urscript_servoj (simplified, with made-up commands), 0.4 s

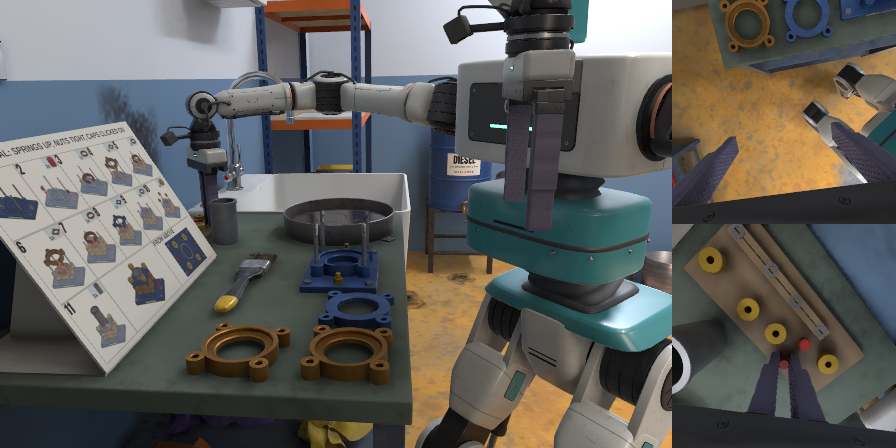R joints 108 72 -114 65 -82 87 -12, 454 -595 24, 0 0 -100, 5 -100 0, 14. L joints 121 46 -87 122 122 -99 39, 320 164 187, 0 0 -100, -64 -77 -1, 128. Torso joints 304. Base. Camera 808 548 331, -50 -82 -27, -85 52 -2
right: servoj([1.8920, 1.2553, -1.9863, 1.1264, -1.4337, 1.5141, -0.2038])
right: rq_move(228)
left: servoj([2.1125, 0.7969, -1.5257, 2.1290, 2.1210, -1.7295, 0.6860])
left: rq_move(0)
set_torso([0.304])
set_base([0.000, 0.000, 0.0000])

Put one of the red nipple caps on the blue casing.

right: servoj([2.0445, 1.2771, -1.9111, 1.2297, -1.4822, 1.7224, -0.1140])
right: rq_move(254)
set_base([0.000, 0.000, -0.0004])
